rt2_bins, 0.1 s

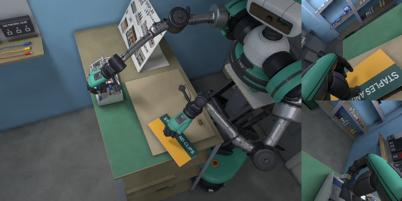R 730 -194 967, -2 -22 -98, 100 -10 0, 9, tips 15 34 124, 23 57 125, 6 58 125, -10 43 56, -22 42 51. L 467 114 935, 3 1 -100, -97 -23 -3, 26, tips 15 -19 124, 15 -75 126, 7 -44 74, -10 -40 66, -21 -39 60. Base. Camera 757 561 1926, -21 -53 -82, -94 34 3

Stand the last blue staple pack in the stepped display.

0 128 128 128 128 128 128 255 128 128 128 128 128 128 128 128 128 128 128 128 128 128 128 128 128 128 128 128 128 93 127 140 126 129 114 124 127 116 142 127 124 140 128 128 135 128 128 128
